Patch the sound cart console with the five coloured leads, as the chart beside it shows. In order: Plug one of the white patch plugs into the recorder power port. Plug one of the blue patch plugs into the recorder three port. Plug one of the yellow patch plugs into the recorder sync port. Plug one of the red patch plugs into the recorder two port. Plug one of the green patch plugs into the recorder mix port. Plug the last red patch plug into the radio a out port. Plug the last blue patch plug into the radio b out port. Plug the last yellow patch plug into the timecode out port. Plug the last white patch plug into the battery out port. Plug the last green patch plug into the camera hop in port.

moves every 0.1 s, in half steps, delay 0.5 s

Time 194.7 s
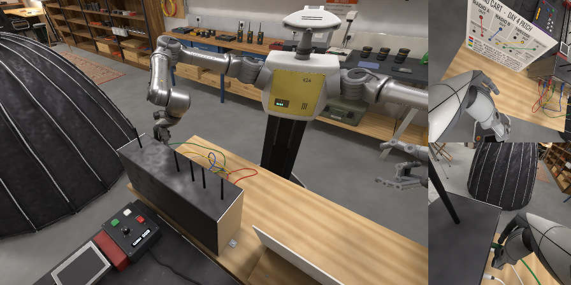C541 R442642414496593462432525569008t517534622i518568624m507548570r489545562e447569497 L604601346446549569513424564050t511495634i516404635m506453580r489457571e696589381

R532446590t497487509i500510510m500500501
R534446592t498493506i500506506
R534446592t499496503
R530450583t500500501
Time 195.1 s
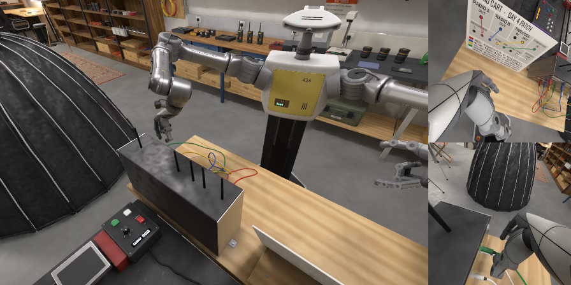C541 R444633422496592462432525569027t515521623i516582624m507547579r489544570e447567508 L604601346446549569513424564054t511497634i516400635m506453580r489457571e696589381

R527458573
R520470553
R512480535
R505490516
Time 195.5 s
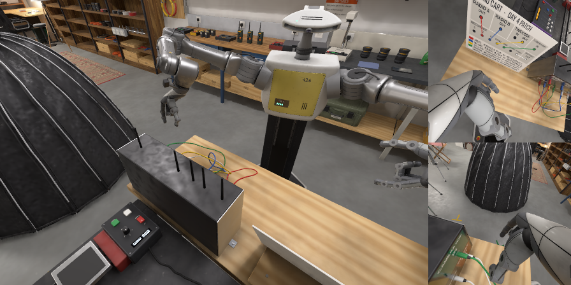C541 R451622440495592461432526569046t512508632i516594634m507547580r489544571e450567526 L604601346446549569513424564055t511498634i516400636m506453580r489457571e696589381

hold
R502498502502502500500
hold
hold
